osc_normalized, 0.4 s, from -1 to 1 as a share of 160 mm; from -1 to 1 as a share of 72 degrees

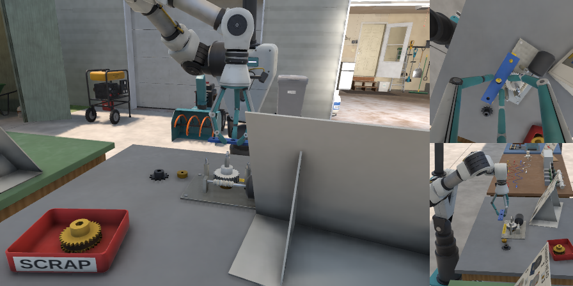R 394 67 123, 0 0 -100, 99 16 0, 36, tips 0 -26 200, 19 12 199, -20 12 199. Base. Camera 1068 273 340, -89 -34 -31, -37 93 3

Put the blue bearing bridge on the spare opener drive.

[0.267, 0.031, -0.048, 0.000, 0.000, 0.000, 0.76, 0.000, 0.000, 0.000, 0.000, 0.000, 0.000, 0.000, 0.000, 0.000, 0.000, 0.000, 0.000]
